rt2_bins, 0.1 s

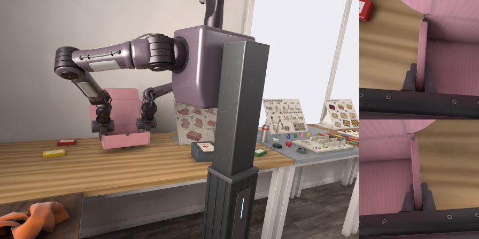R 538 30 866, 47 -11 -88, -19 -98 2, 9. L 584 266 866, 48 -8 -88, -19 -98 -2, 9. Base. Camera -535 605 1261, 77 -60 -23, -61 -79 6

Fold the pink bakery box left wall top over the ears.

0 127 127 129 128 128 128 238 127 127 129 128 128 128 238 128 135 126
